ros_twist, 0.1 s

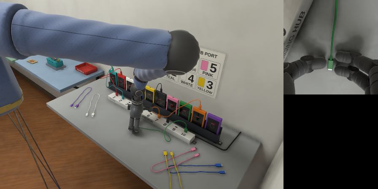R 638 -274 860, 2 9 -100, -81 -58 -7, 15, tips 0 -20 158, 15 18 160, -15 18 160. Base. Camera 39 -950 1661, 58 61 -54, 73 -69 1

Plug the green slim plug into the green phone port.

twist: {linear: {x: 0.001, y: -0.001, z: -0.016}, angular: {x: 0.00, y: 0.00, z: 0.00}}
gripper: {position: 0.015}
thumb: {thumb_x: 0.000, thumb_y: 0.000, thumb_z: 0.000}
index: {index_x: 0.000, index_y: 0.000, index_z: 0.000}
middle: {middle_x: 0.000, middle_y: 0.000, middle_z: 0.000}
cmd_vel: {linear: {x: 0.000, y: 0.000}, angular: {z: 0.00}}
